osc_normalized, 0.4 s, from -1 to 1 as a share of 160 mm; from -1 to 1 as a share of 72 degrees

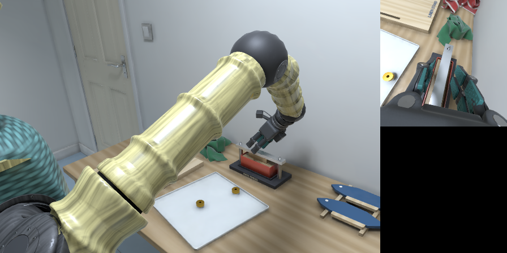R 945 -16 133, 5 63 -78, 100 -9 0, 46. Base. Camera -14 -638 730, 64 66 -41, 69 -72 -9

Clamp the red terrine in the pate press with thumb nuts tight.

[-0.195, 0.032, 0.200, -0.045, -0.058, 0.177, 0.13, 0.000, 0.000, 0.000]
